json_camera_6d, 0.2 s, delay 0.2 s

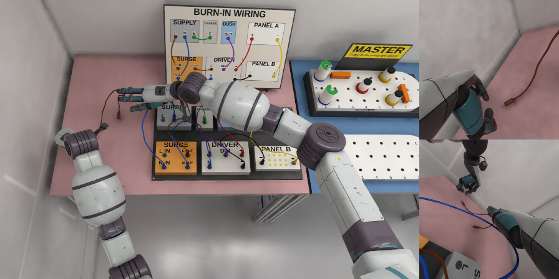R -220 -140 1240, -24 15 96, -96 -19 -21, 35, tips 72 128 91, 37 177 120, 7 190 126. L -502 38 1214, -7 43 90, 86 49 -17, 10, tips 25 -36 133, 26 -80 135, 9 -54 93. Base. Camera 1201, 7 -41 -91
{"right": {"position": [-0.220, -0.140, 1.240], "rotation": [-0.152, 0.971, -0.186, -0.960, -0.190, -0.207], "gripper": 0.035, "thumb": [0.072, 0.128, 0.091], "index": [0.037, 0.177, 0.120], "middle": [0.007, 0.190, 0.126]}, "left": {"position": [-0.502, 0.038, 1.214], "rotation": [0.508, -0.760, 0.406, 0.859, 0.485, -0.166], "gripper": 0.010, "thumb": [0.025, -0.036, 0.133], "index": [0.026, -0.080, 0.135], "middle": [0.009, -0.054, 0.093]}, "base": [0.000, 0.000, 0.000]}

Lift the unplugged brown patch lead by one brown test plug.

{"right": {"position": [-0.220, -0.140, 1.239], "rotation": [-0.152, 0.971, -0.186, -0.959, -0.190, -0.208], "gripper": 0.035, "thumb": [0.072, 0.128, 0.091], "index": [0.038, 0.178, 0.119], "middle": [0.007, 0.190, 0.126]}, "left": {"position": [-0.504, 0.043, 1.237], "rotation": [0.503, -0.767, 0.399, 0.861, 0.483, -0.157], "gripper": 0.010, "thumb": [0.025, -0.036, 0.133], "index": [0.026, -0.080, 0.135], "middle": [0.009, -0.054, 0.093]}, "base": [0.000, 0.000, 0.000]}
